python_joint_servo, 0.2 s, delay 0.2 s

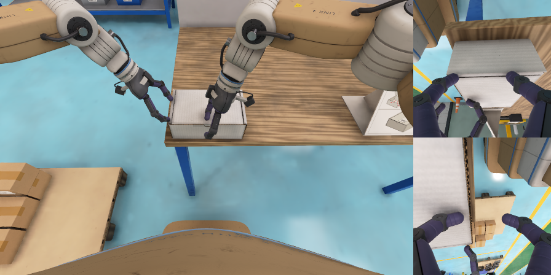R joints 94 1 -99 65 -67 23 -20, 411 2 95, -16 34 -93, -99 0 17, 53, tips 0 -34 134, 0 36 136. L joints 92 24 -100 70 -58 25 -39, 484 124 96, -1 -51 -86, 100 -1 -1, 70, tips 0 44 144, 0 -43 145. Torso joints 482. Base. Head 0 57. Camera 92 2 538, 54 0 -84, 0 -100 0
right.servo_j([1.641, 0.017, -1.733, 1.135, -1.176, 0.399, -0.356])
right.gripper.move(0.053)
right.move_thumb(0.000, -0.034, 0.134)
right.move_index(0.000, 0.036, 0.136)
left.servo_j([1.613, 0.427, -1.752, 1.213, -1.013, 0.442, -0.680])
left.gripper.move(0.070)
left.move_thumb(0.000, 0.044, 0.144)
left.move_index(0.000, -0.043, 0.145)
torso.move(0.482)
base.move(0.000, 0.000, 0.000)
head.move(0.001, 1.002)

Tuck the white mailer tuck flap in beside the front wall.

right.servo_j([1.631, 0.018, -1.738, 1.133, -1.170, 0.396, -0.361])
right.gripper.move(0.055)
right.move_thumb(0.000, -0.036, 0.135)
right.move_index(0.000, 0.035, 0.136)
left.servo_j([1.599, 0.432, -1.749, 1.231, -0.998, 0.411, -0.673])
left.gripper.move(0.055)
left.move_thumb(0.000, 0.043, 0.145)
left.move_index(0.000, -0.039, 0.146)
